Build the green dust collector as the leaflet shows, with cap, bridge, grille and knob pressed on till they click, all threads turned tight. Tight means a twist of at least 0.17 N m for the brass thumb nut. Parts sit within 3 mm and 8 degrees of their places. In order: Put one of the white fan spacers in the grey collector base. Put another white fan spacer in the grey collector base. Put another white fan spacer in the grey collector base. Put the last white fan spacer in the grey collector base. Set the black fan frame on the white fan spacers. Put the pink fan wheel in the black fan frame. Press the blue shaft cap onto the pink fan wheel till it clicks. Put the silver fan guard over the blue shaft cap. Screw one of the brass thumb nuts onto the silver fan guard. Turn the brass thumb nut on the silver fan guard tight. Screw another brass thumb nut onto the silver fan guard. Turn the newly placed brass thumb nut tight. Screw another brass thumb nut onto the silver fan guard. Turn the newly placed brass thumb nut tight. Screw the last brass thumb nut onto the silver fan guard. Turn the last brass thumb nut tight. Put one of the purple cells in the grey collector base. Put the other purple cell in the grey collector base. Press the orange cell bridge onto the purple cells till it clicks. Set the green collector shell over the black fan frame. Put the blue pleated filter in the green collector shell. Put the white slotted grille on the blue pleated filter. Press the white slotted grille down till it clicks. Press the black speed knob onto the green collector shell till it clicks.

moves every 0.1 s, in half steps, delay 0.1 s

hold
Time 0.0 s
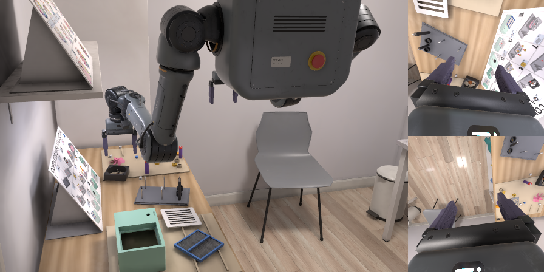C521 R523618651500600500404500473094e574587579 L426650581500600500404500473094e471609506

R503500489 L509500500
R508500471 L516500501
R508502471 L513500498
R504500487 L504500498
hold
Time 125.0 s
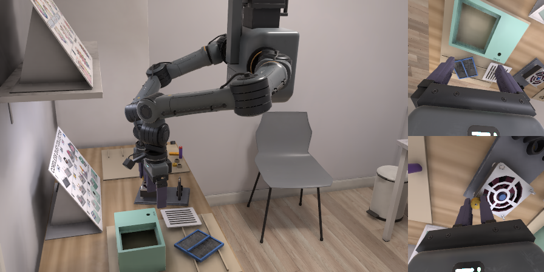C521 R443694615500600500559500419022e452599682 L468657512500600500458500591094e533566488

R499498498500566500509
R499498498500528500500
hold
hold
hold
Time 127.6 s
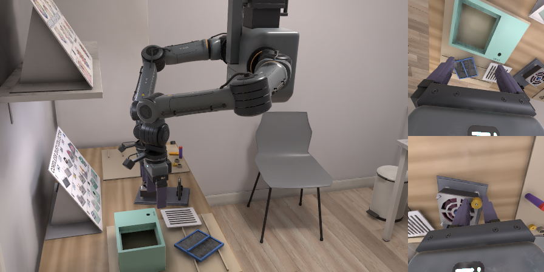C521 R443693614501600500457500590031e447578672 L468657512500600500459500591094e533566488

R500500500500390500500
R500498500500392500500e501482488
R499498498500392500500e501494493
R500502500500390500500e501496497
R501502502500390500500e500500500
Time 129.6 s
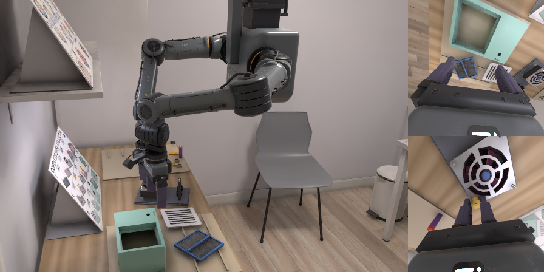C521 R442694615499600500471500404023e447570666 L468657512500600500458500591094e533566488

R500500500500592500500
R501500497500608500500e498544535
R501500497499610498500e499556538
R499500498499610498500
R499500498500610500500
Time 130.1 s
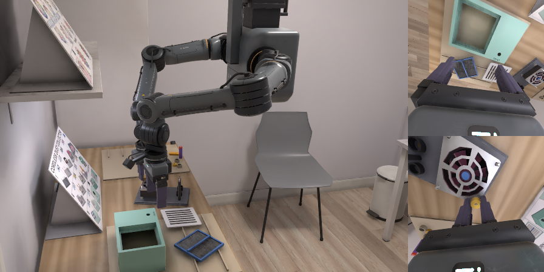C521 R443694615500600501408501461023e447581674 L468657512500600500459500591094e533565488

R499500498500610500500
R499500498500608500500
R499500498500608500500
R499500498498610501500e505526513
R499500498498610501500
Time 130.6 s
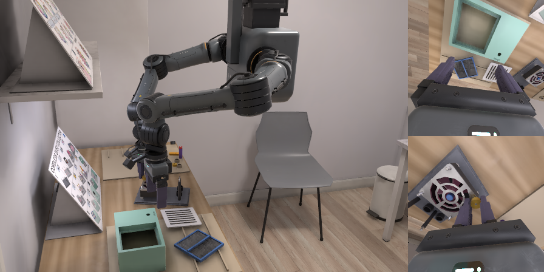C521 R443694615501600501414500551023e448589678 L468657512500600500458500591094e533565488

R499500498500610500500e505522511
R499500498500608500500
R499500498500608500500
R499500498500610500500
R499500498500610500500e508522507
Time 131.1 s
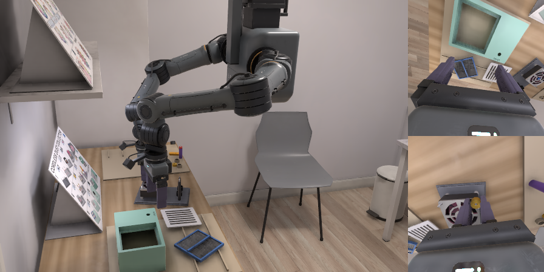C521 R443694615501600500501500600023e450596681 L468657512500600500458500591094e533566488

R499500498500610500500e505510504
R499500498500610500500e500500500
R499500498500610500500e499496498
R499500498500608500500e499500498
R499500498500608500500e498496496
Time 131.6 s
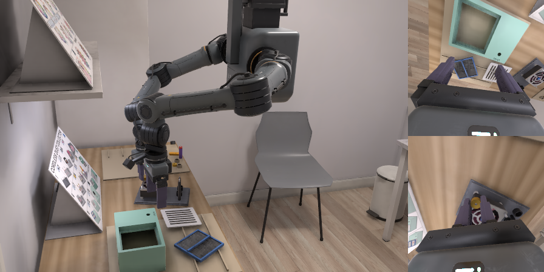C521 R443694615500600499587500549023e451598682 L468657512500600500458500591094e533565488

R499500498500610500500
R499500498500610500500e501500497
R499500498500608500500e498496496
R499500498500608500500e498496496
R499500498500610500500
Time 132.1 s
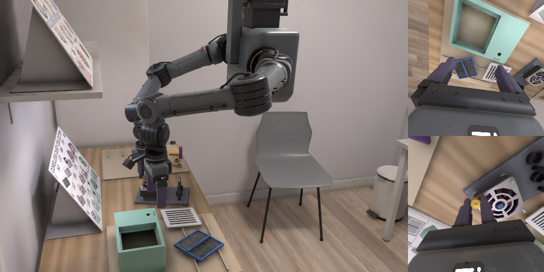C521 R443694615500600500587500450023e451598682 L468657512500600500458500591094e533566488

R499500498500610500500
R500500500500602500510e508520503
R500500500500566500507
R499500498500528500500
R499500498500508500500
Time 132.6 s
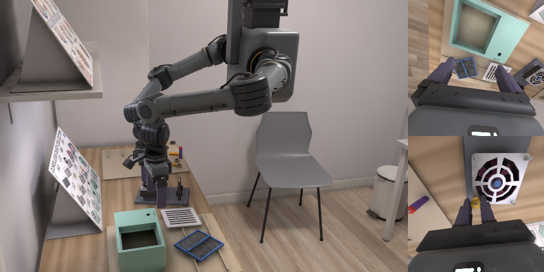C521 R443694615500600500514500401023e453602683 L468657512500600500458500591094e533566488

hold
R500500500
R501500502
hold
hold
R500500500500454500500
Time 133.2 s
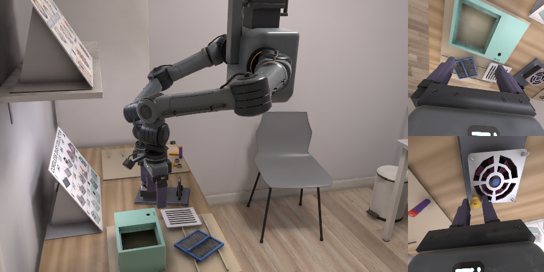C521 R442694614500600500510500401030e453602683 L468657512500600500458500591094e533566488

R500500500500408500500
R500500500500392500500
R500500500500390500500e488470495
R502500499500390500500
R500498500500390500500
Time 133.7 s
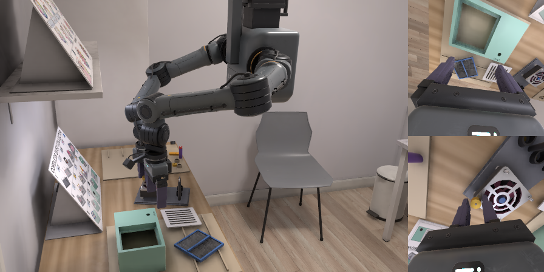C521 R442694615500600500583500444030e451597682 L468657512500600500458500591094e533566488

R500498500500390500500
R499500498500392500500e490466489
R502500499500392500500
R500500500500390500500
R500500500500390500500
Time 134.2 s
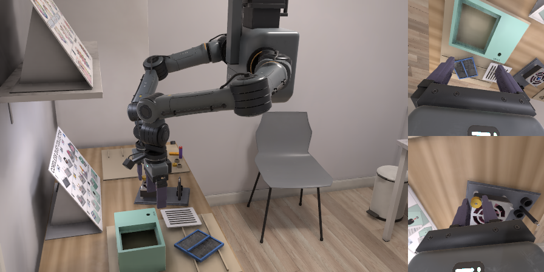C521 R443694614500600500585500553030e448588678 L468657512500600500458500591094e533566488

R500498500500392500500e494464483
R500500500500392500500
R500500500500390500500
R502500499499390498500
R500498500499390498500e499478485
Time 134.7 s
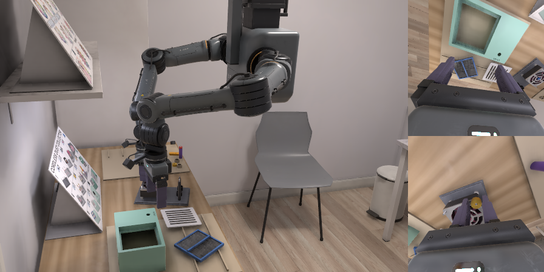C521 R443694614500600500508500600030e447581674 L468657512500600500458500591094e533566488

R498500501500392500500e501490493
R500500500500392500500e501494493
R502500499500390500500
R500500500498390501500e500480487
R498500501500392500500e501488493
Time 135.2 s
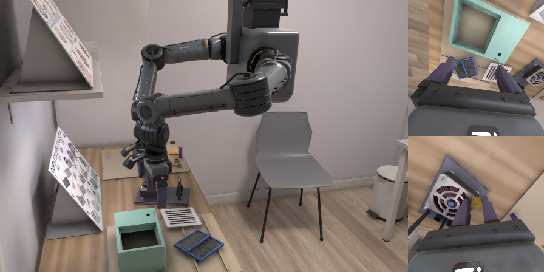C521 R443694614501600500418500557030e447576670 L468657512500600500459500591094e533566488

R501500502500392500500e500496496
R500498500500390500500e500500500
R498498501500390500500e500500500
R500500500500392500500e500502500
R500502500500390500500e500500496
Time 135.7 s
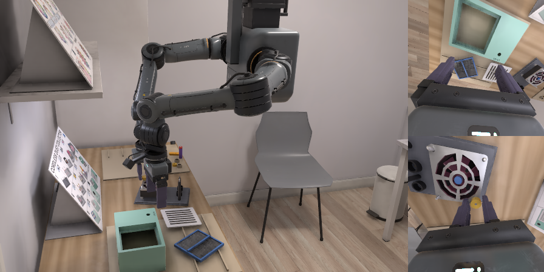C521 R442693615500600501409501458030e447574669 L468657512500600500458500591094e533566488

R500502500500390500500
R500498500500398500488
R500498500500434500500
R500500500500474500500
hold
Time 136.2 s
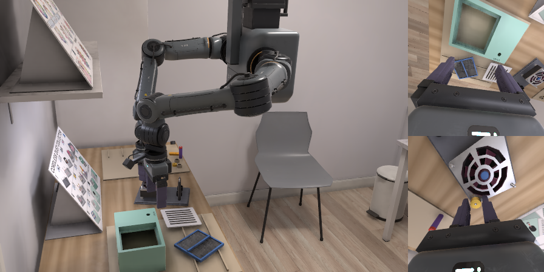C521 R442694615499600501469500405030e447570666 L468657512500600500458500591094e533566488

R500500500500498500500
hold
hold
R499500498500500500494
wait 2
R499500498500548500500
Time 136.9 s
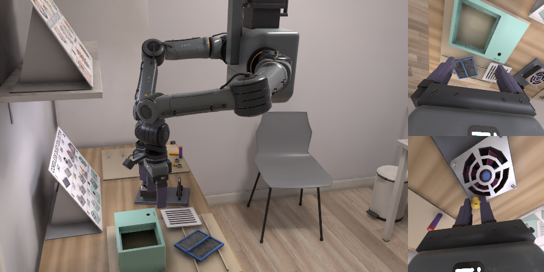C521 R443694615499600501471501404022e447570666 L468657512500600500459500591094e533566488

R499500498500594500500
R499500498499608498500e497552542
R500500500500610500500
R500500500500610500500
R500500500500610500500
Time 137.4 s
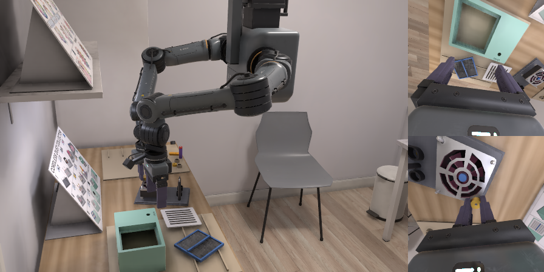C521 R443694615500600501404501470022e447581674 L468657512500600500458500591094e533566488

R500500500500610500500
R500500500500608500500
R500500500500608500500
R500500500500610500500
R499500498500610500500e506522512
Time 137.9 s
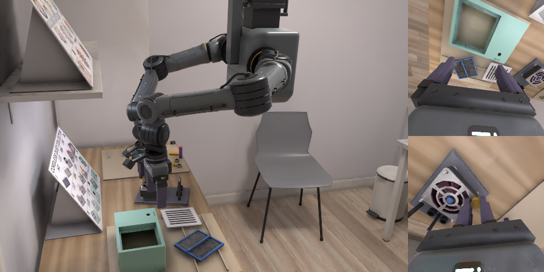C521 R443694615501600500420501560022e448589678 L468657512500600500458500591094e533566488

R499500498500610500500
R501500497500608500500
R501500497500608500500
R501500497500610500500
R501500497500610500500e505516506
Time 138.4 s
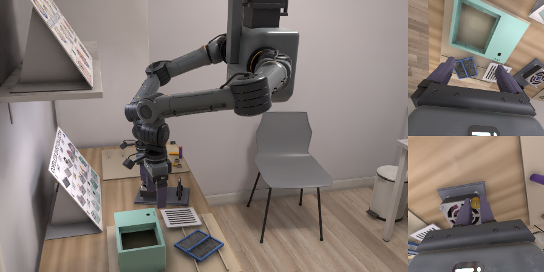C521 R442694615501600499522500598022e451598682 L468657512500600500459500591094e533565488

R501500497500610500500e500500500
R501500497500610500500e499500498
R501498497500608500500e498496496
R501498497500608500500
R499498498500610500500e501502497
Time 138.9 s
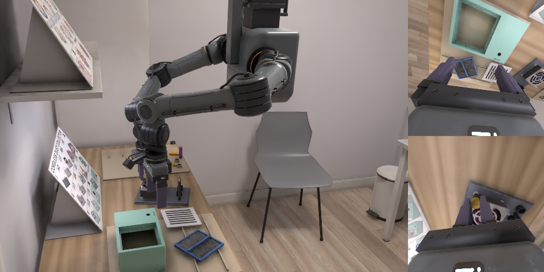C521 R443694615500600500595500530022e452599683 L468657512500600500458500591094e533565488

R499498498500610500500e498496496
R499498498500610500500e498496496
R499498498500610500500e498494496
R499498498500608500500e498496496
R499498498500608500500e498496496
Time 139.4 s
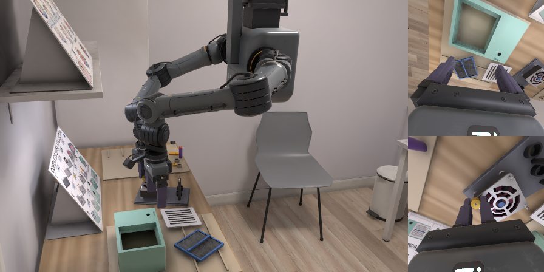C521 R443694615500600500574500433022e451598682 L468657512500600500458500591094e533566488

R499498498500610500500e501504497
R499498498500604500510
R499498498500568500508
R499498498500526500500
R499498498500506500500
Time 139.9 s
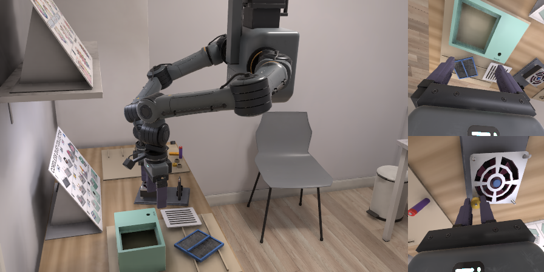C521 R443694615500600500512500401022e452600682 L468657512500600500458500591094e533566488

hold
hold
hold
hold
R500502500500454500500
R500502500500408500500e490474494
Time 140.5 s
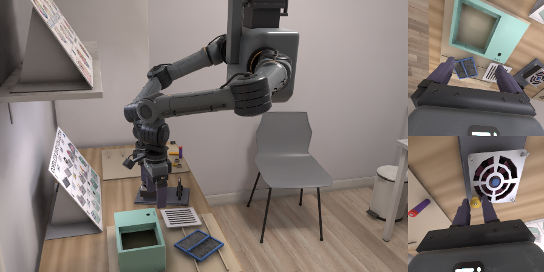C521 R443694614500600500515500401030e452601682 L468657512500600500458500591094e533566488

R500500500500392500500
R498498501500390500500
R500500500500390500500
R500500500500390500500e490468489
R502500499500390500500
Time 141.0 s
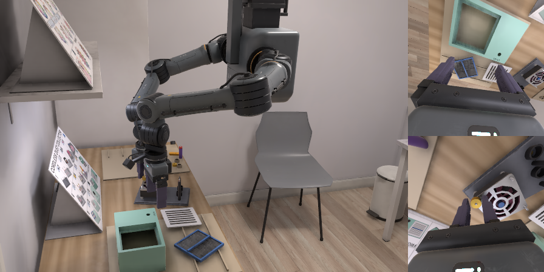C521 R442694615500600500593500462030e450594681 L468657512500600500459500591094e533566488

R500498500500392500500
R500500500500392500500e493466486
R500500500500392500500
R499500498500390500500
R500500500499390498500
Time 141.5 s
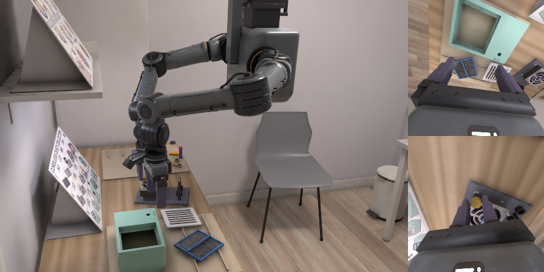C521 R442694614500600500579500561030e447585677 L468657512500600500458500591094e533565488

R500500500500390500500e497462481
R500500500500392500500
R500498500500392500500e499482489
R500498500500390500500e500500504
R501500502500392500500e500504504
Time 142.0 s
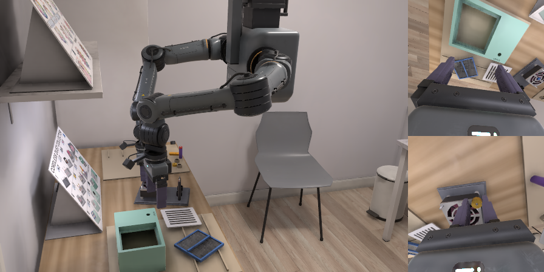C521 R443694615501600500477500597030e447577672 L468657512500600500459500591094e533566488

R500500500500392500500e500500500
R500500500500390500500e500498496
R500500500500390500500e501500502
R500500500499390498500e500504500
R500502500500392500500e501494497
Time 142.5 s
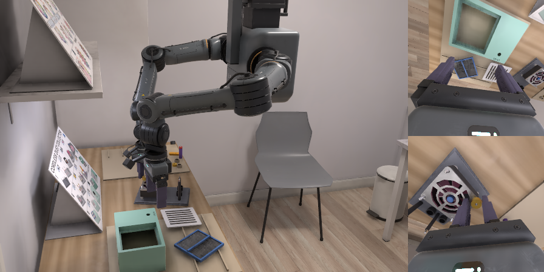C521 R443694614501600500408500539030e447577672 L468657512500600500458500591094e533566488

R498500501500392500500e500498496
R499498498500396500487e500498496
R500500500500422500500
R500500500500450500500e500502500
R500500500500476500500
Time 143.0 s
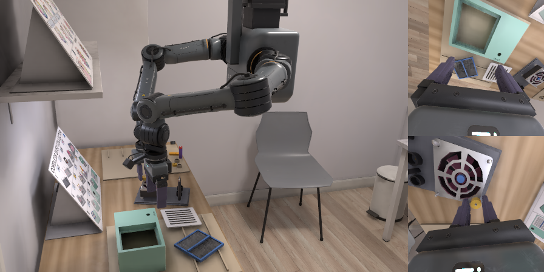C521 R442694614500600501411500453030e447576670 L468657512500600500459500591094e533566488

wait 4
R500500500500500500490
hold
hold
R500500500500542500500
R500500500500586500500
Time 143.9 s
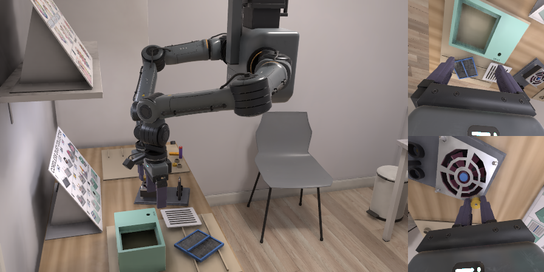C521 R443694615500600501412501452023e447577671 L468657512500600500458500591094e533566488

R500500500500600500500
R500500500500600500500
R500500500500600500500
R500500500500600500500
R500498500500600500500
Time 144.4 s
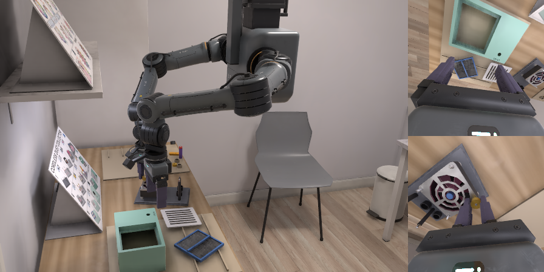C521 R443694615501600501414501551023e448587677 L468657512500600500459500591094e533566488

R499498498500600500500
R499498498500600500500
R501498497500602500500
R501498497500600500500
R501498497500600500500e508520507
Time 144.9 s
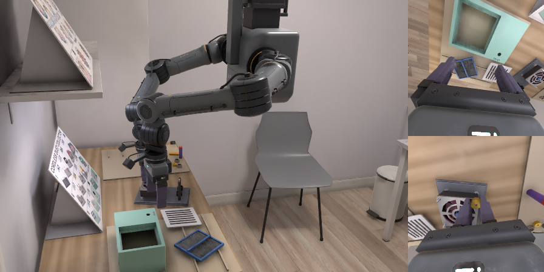C521 R442694615501600500493500600023e450595681 L468657512500600500459500591094e533566488

R501498497500600500500
R501498497500600500500e506516504
R501498497500602500500e500504500
R501498497500602500500
R499498498500602500500e499500498
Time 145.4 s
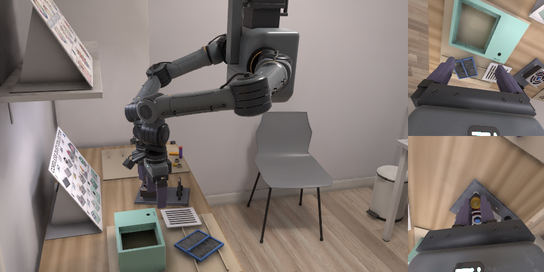C521 R443694615500600499571500570023e451598683 L468658512500600500459500591094e533566488

R497500499500602500500e499496498
R497500499500602500500e499496498
R499500498500602500500e498496496
R499500498500602500500e499498498
R498500501500598500490e502502499
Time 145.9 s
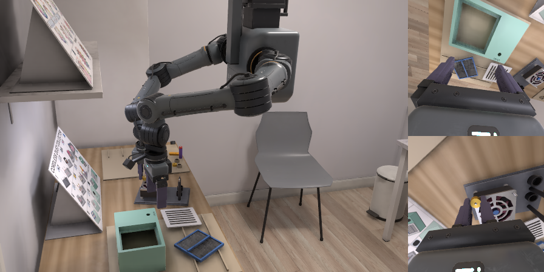C521 R443694614500600500599500483024e451598682 L468658512500600500458500591094e533566488

R499500503500562500490
R501500502500522500490
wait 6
R500500500500500500512
hold
hold
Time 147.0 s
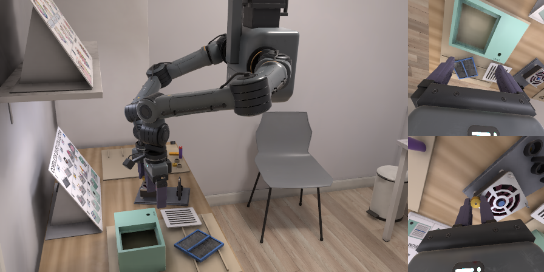C521 R442694615500600500586500448022e451599682 L468657512500600500459500591094e533565488

hold
hold
hold
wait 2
R500480500e490476498
R498460505500498500504e482454505
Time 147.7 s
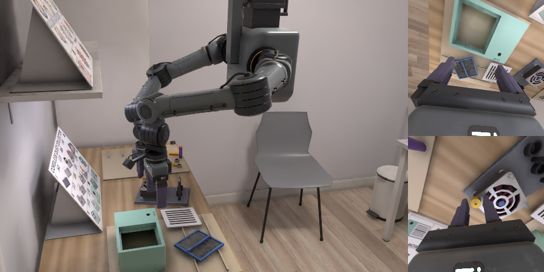C521 R442694615499600500586500448034e451599682 L468657512500600500458500591094e533565488

R497452529500488500500e478440523
R497456555502476499500e482444548
R495476574502468499500e492464567
R495498583500464500500e500480574
R494508586500464500500
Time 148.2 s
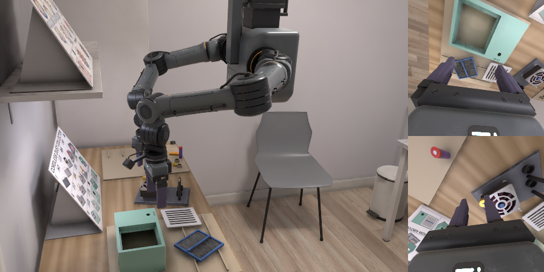C521 R442684625499600500593501463038e447586692 L468657512500600500459500591094e533565488

R494508586500464500500
R494508586500464500500
R493510584500466500500
R492510585500466500500
R493508587500464500500
